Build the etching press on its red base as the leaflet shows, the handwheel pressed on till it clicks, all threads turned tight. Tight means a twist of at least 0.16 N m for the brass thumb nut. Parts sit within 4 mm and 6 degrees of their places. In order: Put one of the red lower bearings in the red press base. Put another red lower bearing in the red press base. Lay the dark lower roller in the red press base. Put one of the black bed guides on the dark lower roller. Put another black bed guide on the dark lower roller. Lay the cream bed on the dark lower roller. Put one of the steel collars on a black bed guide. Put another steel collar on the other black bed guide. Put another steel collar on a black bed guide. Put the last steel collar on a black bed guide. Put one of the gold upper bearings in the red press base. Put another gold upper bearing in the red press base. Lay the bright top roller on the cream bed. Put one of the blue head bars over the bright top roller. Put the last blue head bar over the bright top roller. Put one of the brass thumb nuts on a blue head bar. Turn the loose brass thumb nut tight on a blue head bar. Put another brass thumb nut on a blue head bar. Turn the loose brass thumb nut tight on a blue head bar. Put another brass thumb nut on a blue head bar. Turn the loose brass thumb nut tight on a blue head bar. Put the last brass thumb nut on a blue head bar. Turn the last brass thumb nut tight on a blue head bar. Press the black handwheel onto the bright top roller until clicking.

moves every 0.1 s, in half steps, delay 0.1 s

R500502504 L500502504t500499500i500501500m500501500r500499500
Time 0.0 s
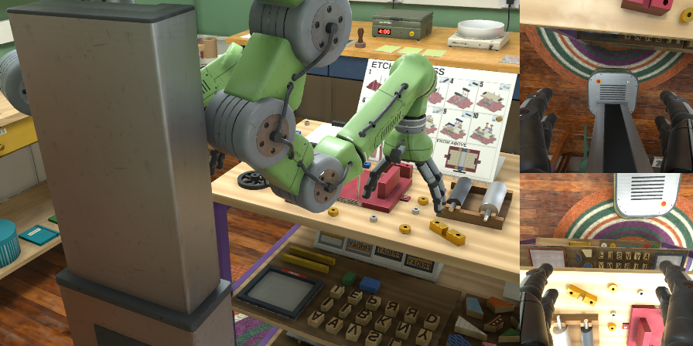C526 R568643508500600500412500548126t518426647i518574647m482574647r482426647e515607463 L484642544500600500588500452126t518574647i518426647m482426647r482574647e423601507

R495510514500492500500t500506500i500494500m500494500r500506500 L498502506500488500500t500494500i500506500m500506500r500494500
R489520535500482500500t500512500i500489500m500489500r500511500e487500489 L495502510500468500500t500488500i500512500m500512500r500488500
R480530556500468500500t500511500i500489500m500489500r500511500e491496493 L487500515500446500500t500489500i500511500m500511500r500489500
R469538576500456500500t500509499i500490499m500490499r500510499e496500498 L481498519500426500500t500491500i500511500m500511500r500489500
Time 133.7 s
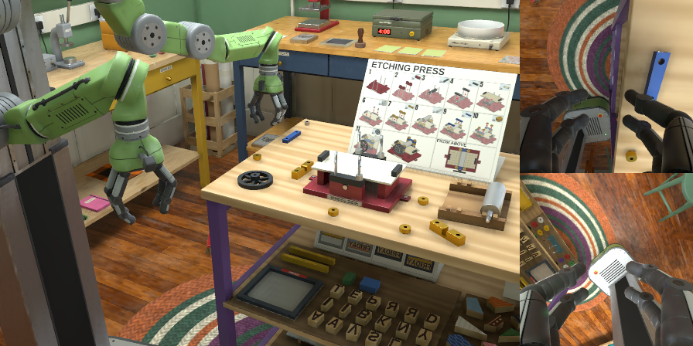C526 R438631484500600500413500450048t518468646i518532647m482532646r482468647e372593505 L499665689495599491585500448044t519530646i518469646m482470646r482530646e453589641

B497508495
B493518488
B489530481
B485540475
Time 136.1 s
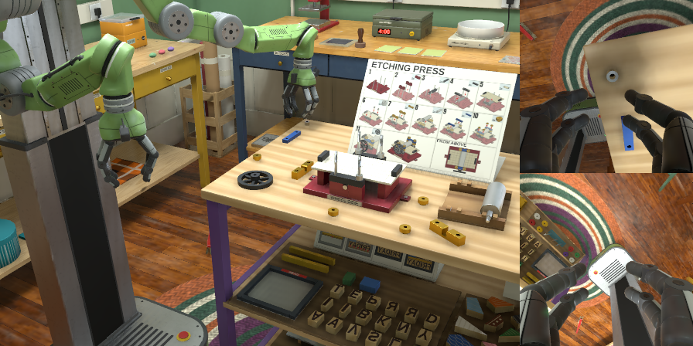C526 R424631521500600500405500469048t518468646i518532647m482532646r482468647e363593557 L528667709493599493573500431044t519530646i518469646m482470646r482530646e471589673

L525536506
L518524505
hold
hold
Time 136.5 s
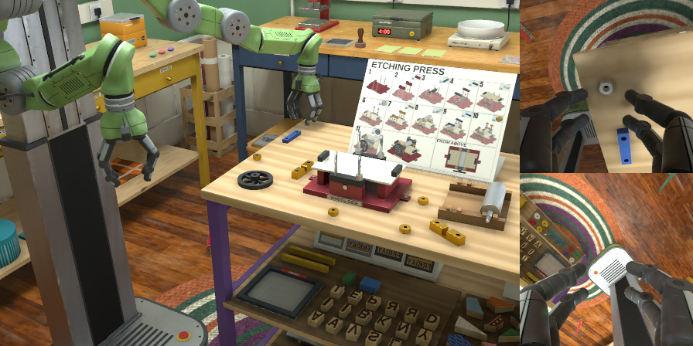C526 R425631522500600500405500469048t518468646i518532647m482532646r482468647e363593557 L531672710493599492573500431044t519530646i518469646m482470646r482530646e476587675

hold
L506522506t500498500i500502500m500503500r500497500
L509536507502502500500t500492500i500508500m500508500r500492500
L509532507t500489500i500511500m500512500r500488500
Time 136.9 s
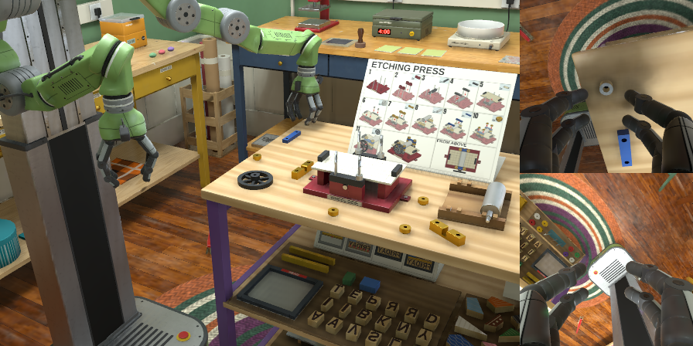C526 R424631521500600500405500469048t518468646i518532647m482532646r482468647e363593557 L530674709493599493572500431042t519528646i518471646m482472646r482528646e476587675

L509522507500500500500t500489500i500511500m500512500r500488500
Lt500489500i500511500m500512500r500488500
Lt500496500i500506500m500505500r500495500
Lt500496500i500504500m500504500r500496500
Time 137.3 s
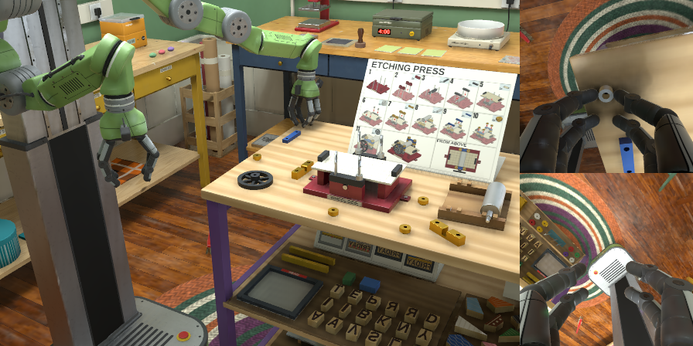C526 R425631522500600500405500469048t518468646i518532647m482532646r482468647e363593557 L531676710493600493572500431018t519516646i518482646m482484647r482516647e477587676

Lt500497498i500504498m500504498r500496498
Lt500492497i500511496m500510496r500490496
Lt500488495i500518493m500516493r500484493
Lt500488495i500518493m500513494r500487494
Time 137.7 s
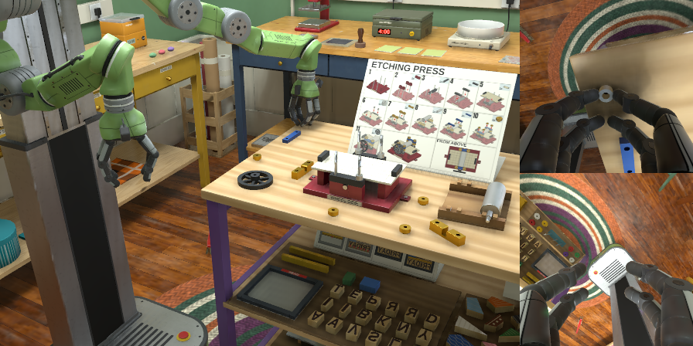C526 R425631522500600500405500469048t518468646i518532647m482532646r482468647e363593557 L530676710493600493572500431013t519514646i518484646m482493644r482507644e477587676

Lt500487495i500518493m500511495r500489495
hold
hold
hold
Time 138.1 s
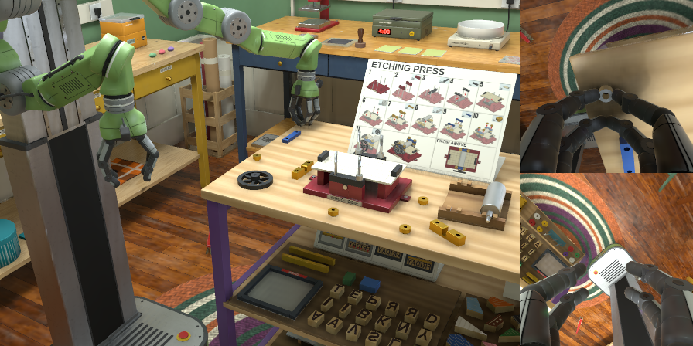C526 R425631522500600500405500469048t518468646i518532647m482532646r482468647e363593557 L530676710493600493572500431012t519513646i518485646m482494644r482506643e477587676

hold
L511508507
hold
L508508505
hold
L508506503
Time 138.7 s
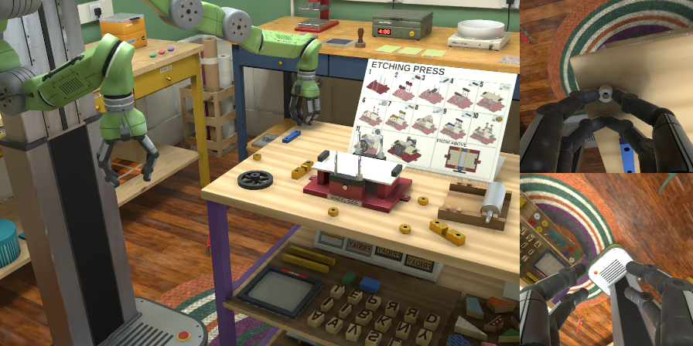C526 R425631522500600500405500469048t518468646i518532647m482532646r482468647e363593557 L531676710493600493572500431012t519513646i518485646m482494644r482506643e477586676

L510502503
L510488501498500500500
L508466499
L508452477500508500500
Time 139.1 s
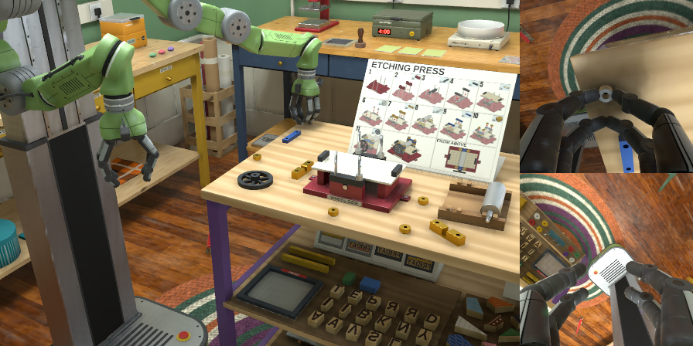C526 R425631522500600500405500469048t518468646i518532647m482532646r482468647e363593557 L531674710494600493572500431012t519513646i518485646m482494644r482506643e476587676

L510452441500522502500
L511460409500534502500
L514470391498540502500
L515478383498542502500
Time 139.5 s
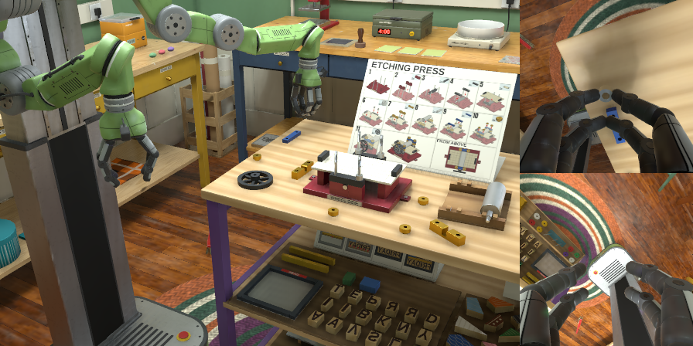C526 R425631522500600500405500469048t518468646i518532647m482532646r482468647e363593557 L532663698493600494562500421012t519513646i518485646m482494644r482506643e471590667

L515482381498544502500
L513482381498544502500
L513480383498544502500
L513480381498544502500
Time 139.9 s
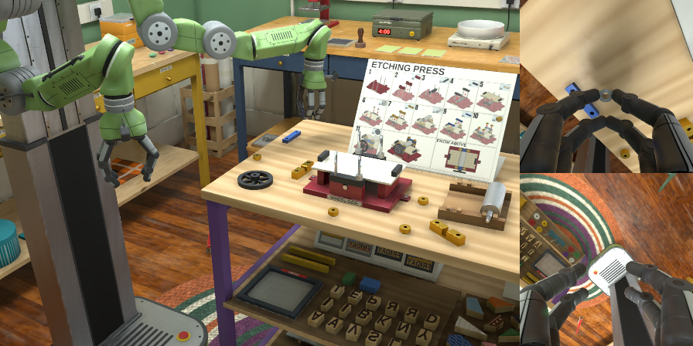C526 R425631521500600500405500469048t518468646i518532647m482532646r482468647e363593557 L533657673492600497534500406012t519513646i518485646m482494644r482506643e467592653

L513480381498542502500
L513480381498542502500
L515480381498544502500
L513480383498544502500
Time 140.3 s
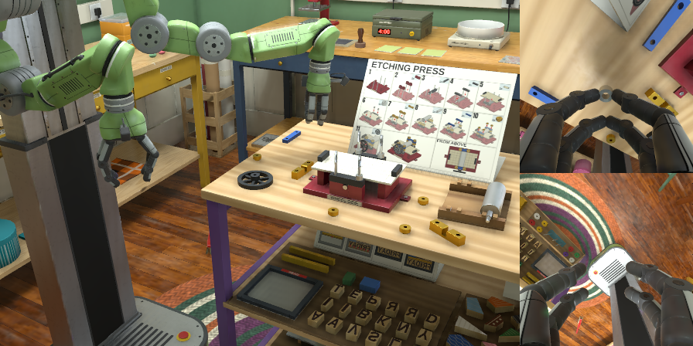C526 R425631522500600500405500469048t518468646i518532647m482532646r482468647e363593557 L535651647490600500502500400012t519513646i518485646m482494644r482506643e466590642

L513480383498542500500
L513480383498542500500
L513478383500542500500
L513478383500542500500
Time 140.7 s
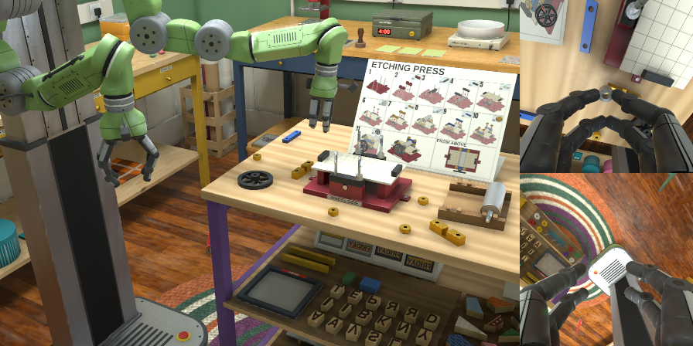C526 R425631522500600500405500469048t518468646i518532647m482532646r482468647e363593557 L536646621490599503469500405012t519513646i518485646m482494644r482506643e469587632

L513480381498542500500
L514482385498542500500
L512480391498540500500
L510488411498532500500
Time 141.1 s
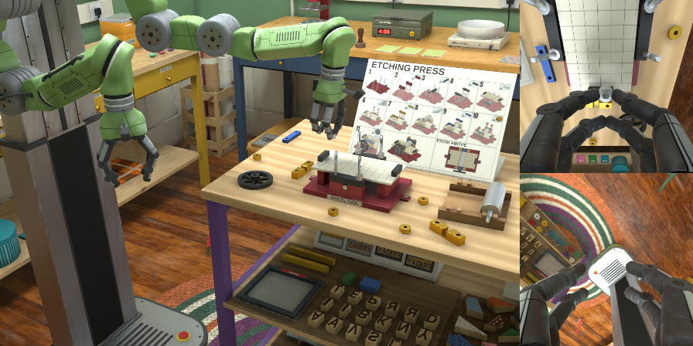C526 R425631522500600500405500469048t518468646i518532647m482532646r482468647e363593557 L537641599492599506444500417012t519513646i518485646m482494644r482506643e473581619

L510502439498522500500
L508510467498512500500
L507508487
hold
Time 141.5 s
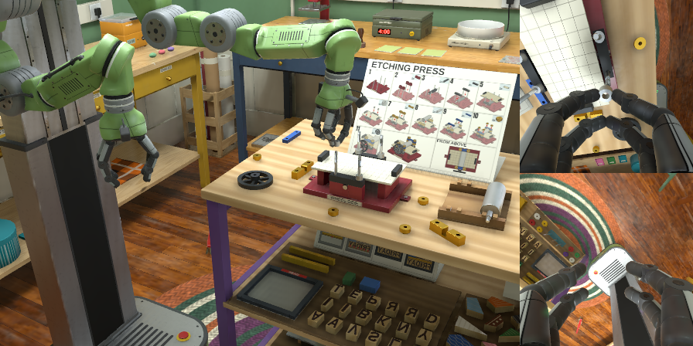C526 R425631521500600500405500469048t518468646i518532647m482532646r482468647e363593557 L538639581493599508427500431012t519513646i518485646m482494644r482506643e476577611

hold
hold
L504508500
L504512498
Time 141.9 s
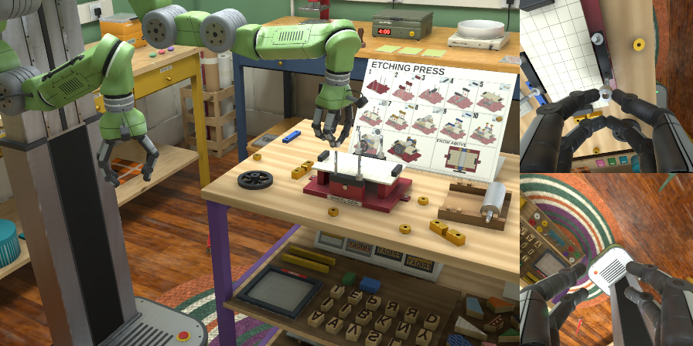C526 R425631522500600500405500469048t518468646i518532647m482532646r482468647e363593557 L539639581493600507427500431012t519513646i518485646m482494644r482506643e476577611

L504516498
L504516500
L504516502
L504516502i501518492
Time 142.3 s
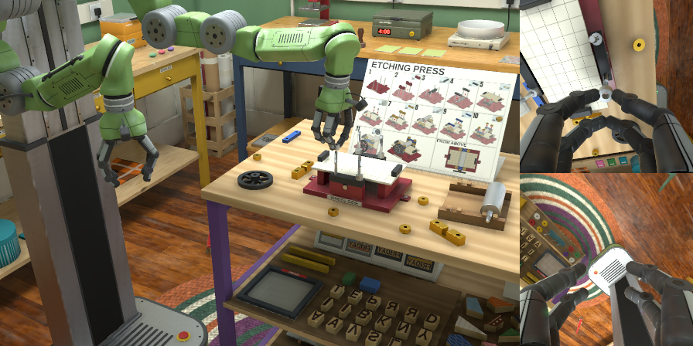C526 R425631522500600500405500469048t518468646i518532647m482532646r482468647e363593557 L538641581493600507427500431012t519513646i518485646m482494644r482506643e476578611

L506516500
L506516498
L504516498
L504516500
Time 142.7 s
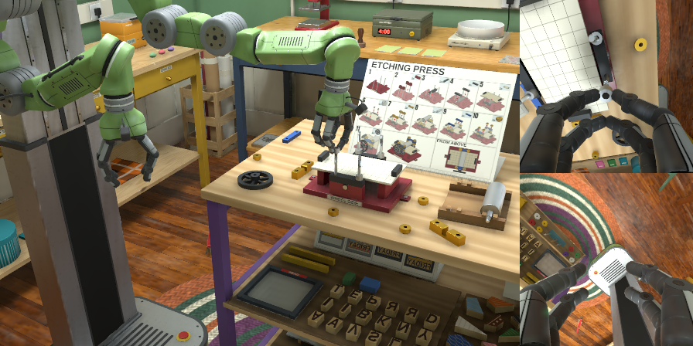C526 R425631522500600500405500469048t518468646i518532647m482532646r482468647e363593557 L538644581493600507427500431012t519513646i518485646m482494644r482506643e476579611

L506516502
L506516502
L504516500
L504516500
